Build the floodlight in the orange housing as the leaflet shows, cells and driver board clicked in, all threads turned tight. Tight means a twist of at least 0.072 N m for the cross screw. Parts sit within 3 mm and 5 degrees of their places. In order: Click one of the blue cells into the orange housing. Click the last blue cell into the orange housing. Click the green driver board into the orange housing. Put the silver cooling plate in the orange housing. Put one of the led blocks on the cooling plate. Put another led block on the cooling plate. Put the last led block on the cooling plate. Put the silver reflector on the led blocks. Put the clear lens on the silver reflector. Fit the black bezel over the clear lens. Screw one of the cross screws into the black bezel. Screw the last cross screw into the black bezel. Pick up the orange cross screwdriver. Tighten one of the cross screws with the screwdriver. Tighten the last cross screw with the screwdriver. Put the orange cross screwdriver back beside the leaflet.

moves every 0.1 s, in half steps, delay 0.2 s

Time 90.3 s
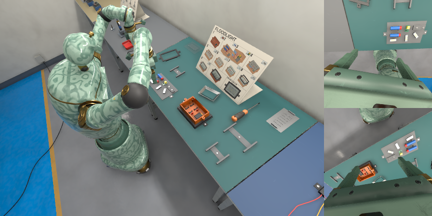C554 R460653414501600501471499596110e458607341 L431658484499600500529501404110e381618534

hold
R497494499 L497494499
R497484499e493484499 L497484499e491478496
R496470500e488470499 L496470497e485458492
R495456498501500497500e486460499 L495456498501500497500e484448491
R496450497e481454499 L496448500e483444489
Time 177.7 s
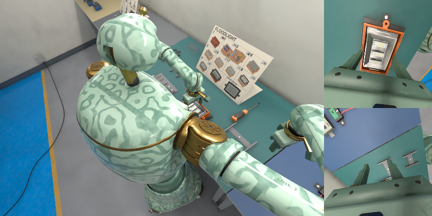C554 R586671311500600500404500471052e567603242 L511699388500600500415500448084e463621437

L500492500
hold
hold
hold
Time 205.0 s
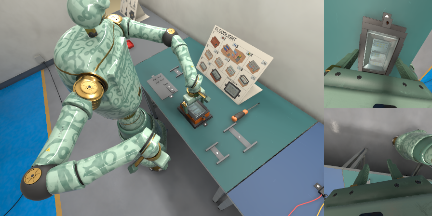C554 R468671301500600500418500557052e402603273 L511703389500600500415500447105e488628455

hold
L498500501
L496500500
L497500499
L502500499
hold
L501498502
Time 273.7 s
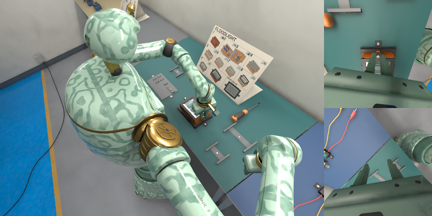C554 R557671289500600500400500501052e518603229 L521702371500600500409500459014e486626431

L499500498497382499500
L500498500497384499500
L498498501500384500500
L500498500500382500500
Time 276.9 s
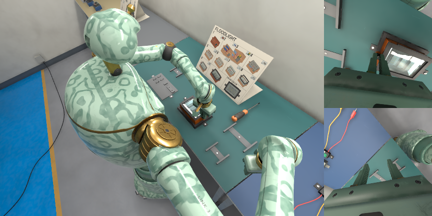C554 R557671289500600500400500501052e518603229 L521702370500600500435500576008e484632431

L497502504502618499500
L499502503501618502500
L499502503501618502500
L499502503500616500500
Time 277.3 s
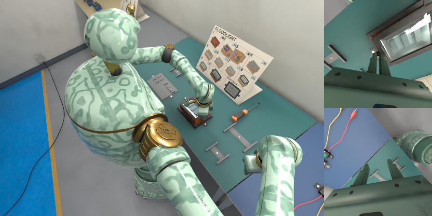C554 R557671289500600500400500501052e518603229 L521702371501600500531500595008e483636431

L497502504500620500500
L497502504502612499500
L496502502502568499500
hold
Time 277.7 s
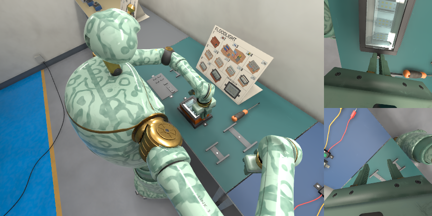C554 R557671289500600500400500501052e518603229 L521702371500600499593500536008e482639431

L496502502501502502500
hold
L498500501500500500500
hold
hold
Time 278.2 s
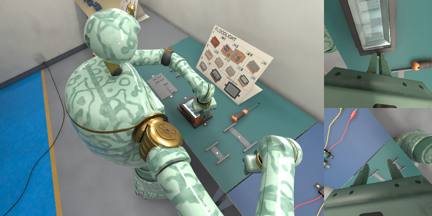C554 R557671289500600500400500501052e518603229 L521702371501600500599499517008e481640431

hold
L500500500500500500500
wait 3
L498500501500490500510
L498500501501448502506
L498500501501406502500
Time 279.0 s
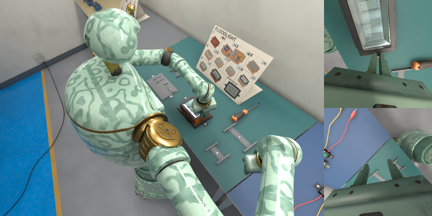C554 R557671289500600500400500501052e518603229 L521702371501600499599499517008e481640431

L498498501500386500500
L498498501500384500500
L500500500500382500500
L500500500499382498500
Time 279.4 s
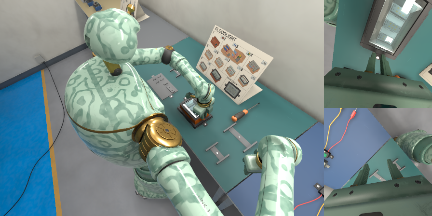C554 R557671289500600500400500501052e518603229 L521702371500600500572500569014e482637431

L499498498499382498500
L498498501500382500500
L500498500500382500500
L500500500500382500500
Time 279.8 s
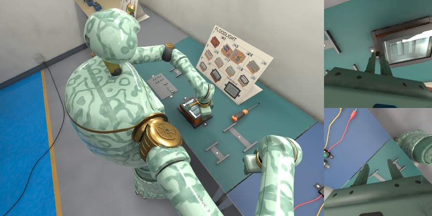C554 R557671289500600500400500501052e518603229 L521702371500600500480500598014e484634431

L500500500500382500500
L499498498499382498500
L499498498499382498500
L498498501498382501500
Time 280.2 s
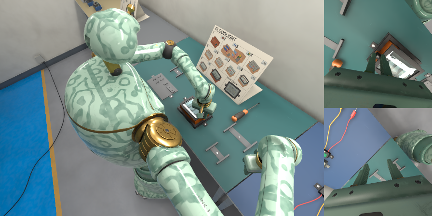C554 R557671289500600500400500501052e518603229 L521702371500600500417500555014e485630431

L499500503498382501500e504488498
L500500500500384500500
L500498500500382500500
L499498498500382500500
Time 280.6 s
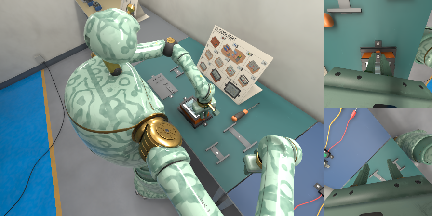C554 R557671289500600500400500501052e518603229 L521702371500600500409500458014e486626431

L497498499500382500500
L500498500499382498500
L500500500497382499500
L500500500497382499500
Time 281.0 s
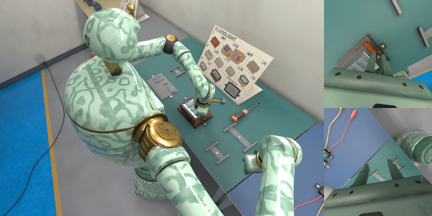C554 R557671289500600500400500501052e518603229 L521702371500600501476501403014e488621429

L500498500500382500500
L499498498500382500500
L499498498497384499500
L498498501497392499500
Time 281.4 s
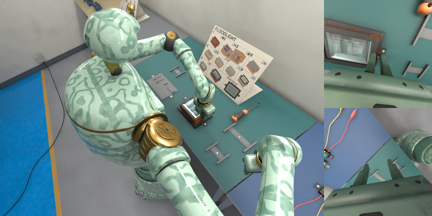C554 R557671289500600500400500501052e518603229 L521702371500600500561500421014e489616428

L498498501500432500500
L500500500500476500500
L500500500500496500500
hold
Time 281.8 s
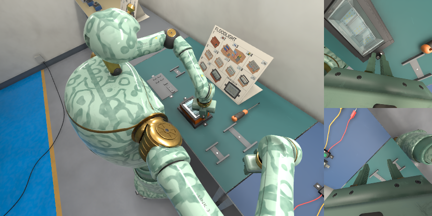C554 R557671289500600500400500501052e518603229 L521702371500600500596500472014e490611426

hold
L499500498500550500493
L499500498500600500500
L498498501500616500500
L498498501502618499500
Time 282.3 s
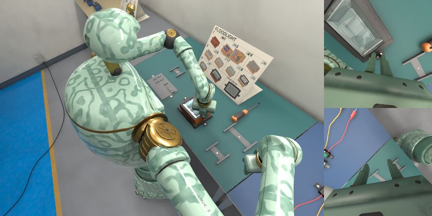C554 R557671289500600500400500501052e518603229 L521702371500600500591500459010e490612426

L498500501502618499500
L498500501501618502497
L496500502501620502504
L497500504500618500500
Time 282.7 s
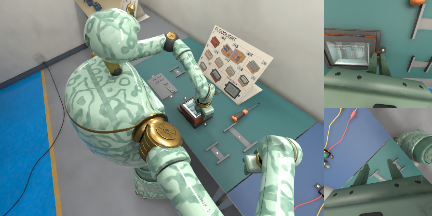C554 R557671289500600500400500501052e518603229 L521702371500600500525500403008e489618429

L497500504502618499500
L497500504503618501500
L497500504503618501500
L497500504503620501500
